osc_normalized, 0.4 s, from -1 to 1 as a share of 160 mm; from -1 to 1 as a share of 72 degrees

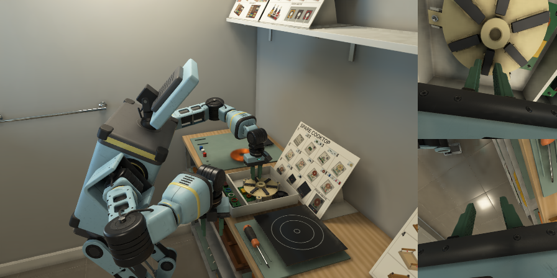R 352 -309 151, -1 1 -100, 100 5 -1, 44. L 547 171 62, 0 0 -100, -95 -31 0, 22. Base. Camera 395 -1115 855, -5 91 -42, 100 3 -4

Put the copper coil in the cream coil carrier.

[0.000, 0.000, 0.000, 0.000, 0.000, 0.000, 0.20, -0.054, 0.385, 0.160, 0.001, 0.002, 0.220, 0.61, 0.000, 0.000, 0.000]
